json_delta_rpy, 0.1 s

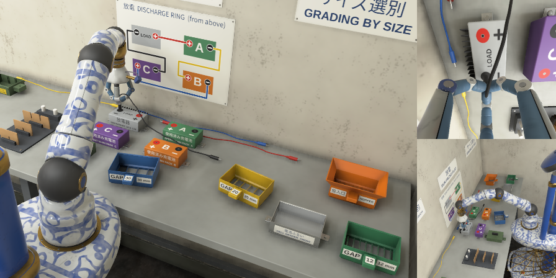R 615 195 931, 1 0 -100, -83 56 -1, 2, tips 0 -9 132, 7 4 133, -8 4 133. Base. Camera -572 -617 1690, 79 30 -54, 39 -92 6

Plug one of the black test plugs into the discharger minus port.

{"arm": {"position": {"x": 0.0, "y": 0.0, "z": -3.0}, "grip": 0.07}}
